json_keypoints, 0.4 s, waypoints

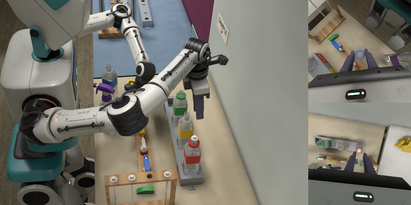R 551 -157 369, 13 0 -99, 0 -100 0, 28. L 326 5 129, -30 -38 -88, -78 63 -1, 40. Base. Camera 268 -1012 1241, 11 72 -68, 99 -13 2
{"right": {"points": [535.6, -156.6, 488.3, 550.7, -132.5, 369.3, 550.7, -180.6, 369.3]}, "left": {"points": [361.3, 50.2, 234.9, 302.5, 23.9, 129.3, 349.4, -13.8, 129.7]}, "base": [0.0, 0.0, 0.000]}

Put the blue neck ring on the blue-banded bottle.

{"right": {"points": [535.6, -156.4, 488.4, 550.7, -132.3, 369.4, 550.7, -180.5, 369.4]}, "left": {"points": [376.9, 132.6, 287.8, 313.5, 134.4, 182.6, 333.6, 86.3, 182.6]}, "base": [-0.1, 0.0, 0.000]}
